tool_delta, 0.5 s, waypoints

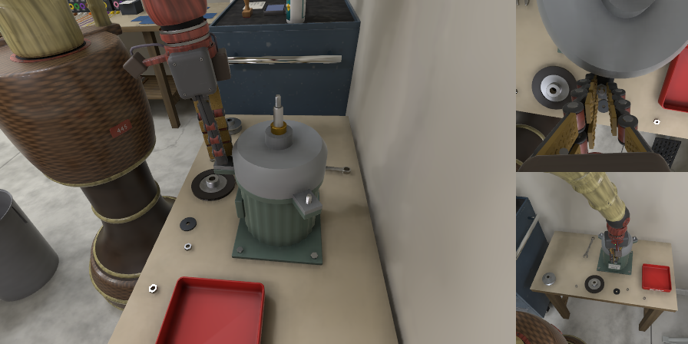R -85 290 390, 9 100 -2, 12 -3 -99, 11. Camera 1191, -4 66 75, 100 6 0

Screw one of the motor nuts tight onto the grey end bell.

R500499496500500480515
